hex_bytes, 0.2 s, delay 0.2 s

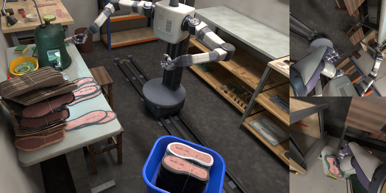R -571 927 1818, -100 4 -3, 5 100 -2, 3, tips 15 34 124, 21 51 126, 4 53 125, -12 48 122, -28 50 109. L 177 785 1315, -44 -4 89, 15 -99 3, 39, tips 15 -20 124, 21 -74 125, 4 -74 125, -12 -75 121, -28 -77 109. Base. Camera 1706, 4 65 76, 100 -6 0

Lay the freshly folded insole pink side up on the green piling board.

800800800800800800C337FA81A7FF7FF8237FE80080E80480081C7F680082F80080080080080080080095D800800800800800800800800800800800800800800800800800800
